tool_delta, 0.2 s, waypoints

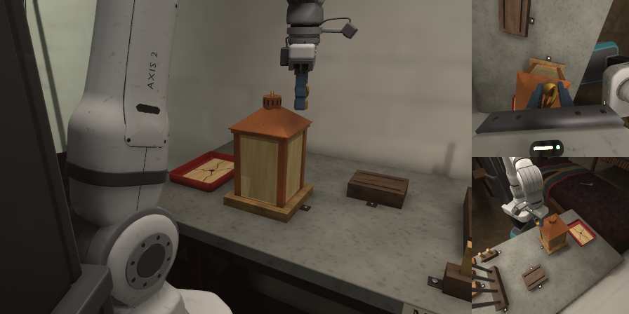R 137 158 726, 0 100 0, -25 0 -97, 29. Camera 1137, 0 36 93, 100 1 0

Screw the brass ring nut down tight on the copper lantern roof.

R461490461500500486471
